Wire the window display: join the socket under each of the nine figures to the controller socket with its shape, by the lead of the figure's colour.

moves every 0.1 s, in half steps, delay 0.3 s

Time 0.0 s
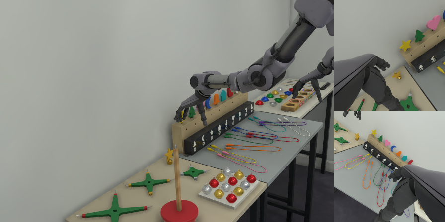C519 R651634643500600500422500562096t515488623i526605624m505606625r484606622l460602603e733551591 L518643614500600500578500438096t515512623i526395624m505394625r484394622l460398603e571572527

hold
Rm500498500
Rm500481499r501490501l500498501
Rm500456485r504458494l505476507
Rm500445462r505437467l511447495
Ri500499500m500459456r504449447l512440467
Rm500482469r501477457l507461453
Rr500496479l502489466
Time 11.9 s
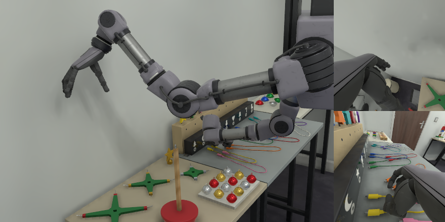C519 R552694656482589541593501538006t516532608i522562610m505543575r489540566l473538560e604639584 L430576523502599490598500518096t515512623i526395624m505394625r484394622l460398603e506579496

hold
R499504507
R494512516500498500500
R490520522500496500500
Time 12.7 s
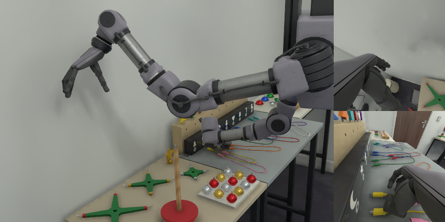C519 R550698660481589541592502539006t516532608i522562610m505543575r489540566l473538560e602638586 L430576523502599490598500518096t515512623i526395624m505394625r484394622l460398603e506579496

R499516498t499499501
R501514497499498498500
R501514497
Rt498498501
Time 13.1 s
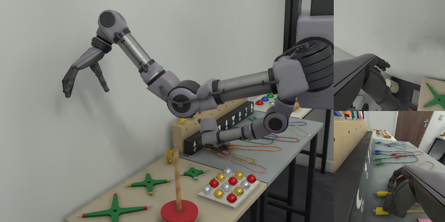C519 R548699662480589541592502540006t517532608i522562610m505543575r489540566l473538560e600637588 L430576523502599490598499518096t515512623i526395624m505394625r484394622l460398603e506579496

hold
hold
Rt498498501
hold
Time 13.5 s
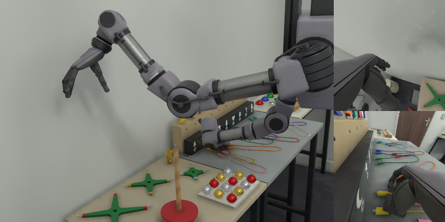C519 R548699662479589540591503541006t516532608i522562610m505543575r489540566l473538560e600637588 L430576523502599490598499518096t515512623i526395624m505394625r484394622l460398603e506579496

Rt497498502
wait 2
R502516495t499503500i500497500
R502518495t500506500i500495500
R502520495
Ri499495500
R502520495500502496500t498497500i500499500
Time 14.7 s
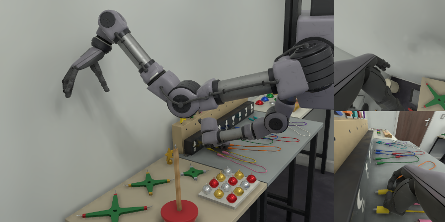C519 R548700662479589540591504541000t518537607i522558610m505543575r489540566l473538560e600637588 L430576524502599490598499518096t515512623i526395624m505394625r484394622l460398603e506579496

Rt499504499i499496498m500500497r500500497l500500498
Ri500495498m500500497l500500498
Rt500505499m500500497r500500497l500500498
Rm500500497l500500498
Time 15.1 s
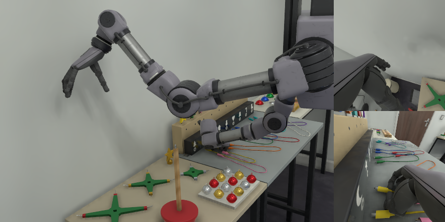C519 R548701662480589540591502541000t517537606i522557609m505544571r489540563l473538557e599637588 L430576523502599490598499518096t515512623i526395624m505394625r484394622l460398603e506579496

R503504497t500507498i499493497m500500497r500501497l500501498
R506494498t500506498m500500497l500501498
R506482498499500498500t500507497i499492495r500501498
R503462501495500498500m500501498r500501498l500501498
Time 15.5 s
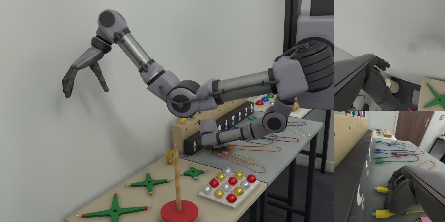C519 R548701662480589540591502541000t517539606i522555609m505544567r489540559l473538554e599637588 L430576523502599490598500518096t515512623i526395624m505394625r484394622l460398603e506579496

R506448510490500496500t501503499i500495497m500501498
R528448530484500494500t501503500i500496498r500501499
R546468542482500492500l500501499
R540498544479500491500
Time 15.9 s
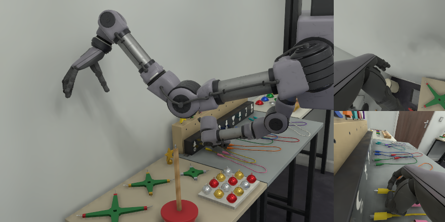C519 R549696661481591538591502541000t515539606i522555609m505544564r488542557l473539552e600637588 L430576523502599490598499518096t515512623i526395624m505394625r484394622l460398603e506579496

R522520538482500492500
R504526526484502494500i499495497
R495522515490502496500t502505498i500494497
R494516507494500496500t502506498
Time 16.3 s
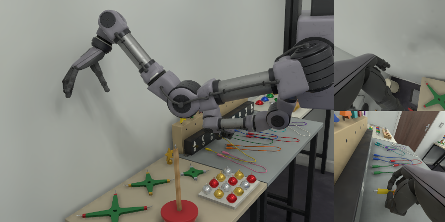C519 R556692669486596525591503540000t515539607i522555609m505545563r488543556l472540551e604636596 L430576523502599490598499518096t515512623i526395624m505394625r484394622l460398603e506579496

R497508503497500499500t502504499i500495498
Rt501504498
R501502502500500500500
hold
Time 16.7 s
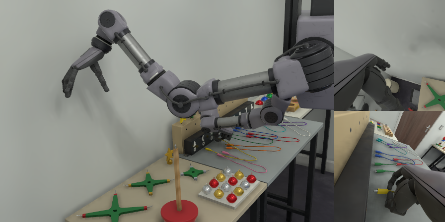C519 R556696672489598519592502540000t515539608i522555609m505545563r488543556l472540551e600633601 L430576523502599490598500518096t515512623i526395624m505394625r484394622l460398603e506579496

R500500500
hold
R500500500
R496500502501496502500
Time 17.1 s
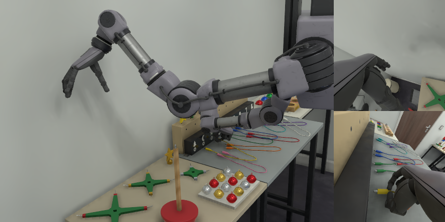C519 R556696672489598519592503540000t515539608i522554610m505545563r488543556l472540551e599633602 L430576523502599490598499518096t515512623i526395624m505394625r484394622l460398603e506579496

R493500503501494502500
R493502503501494502500
R491502504501496502500
R490500506501496502500
R490500508
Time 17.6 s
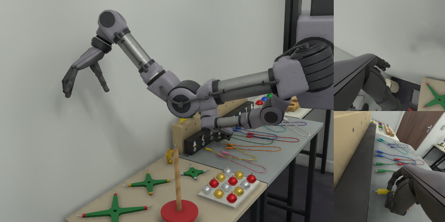C519 R555696672488597519591503542000t515539608i522554610m505545563r488543556l472540551e600633601 L430576523502599490598499518096t515512623i526395624m505394625r484394622l460398603e506579496

R490500508
R489498509
R481496512
R475492517
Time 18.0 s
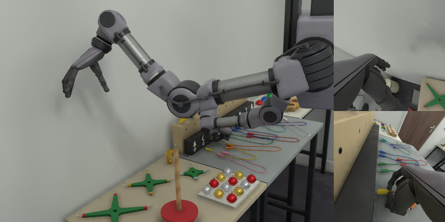C519 R553697673487597519590504544000t515539608i522554610m505545563r488543556l472540551e598633602 L430576523502599490598499518096t515512623i526395624m505394625r484394622l460398603e506579496

R471490519t503505498i500493496
R469490519t503506498i499492495
R472492516t503507497i499490494
R470488517t504508497
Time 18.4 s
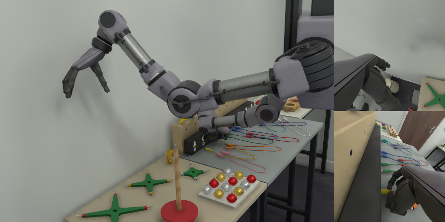C519 R551697675487597519590503544000t514540607i522555610m505545563r488543556l472540551e594631603 L430577523502599490598499518096t515512623i526395624m505394625r484394622l460398603e506579496

Rt504508496i499488493
R478490514
R493496505t505508496
R506500498
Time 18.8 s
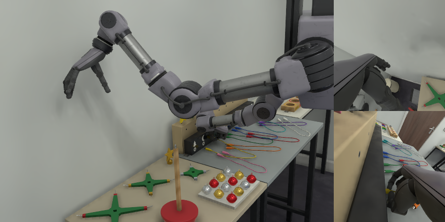C519 R550696676488598518590503543000t512541607i522556610m505545563r488543556l472540551e591629604 L431577523503599490598499517096t515512623i526395624m505394625r484394622l460398603e506579496

R506500498
R504500498500500500500
Rt503508496i499489493
Rt503506497i499491495
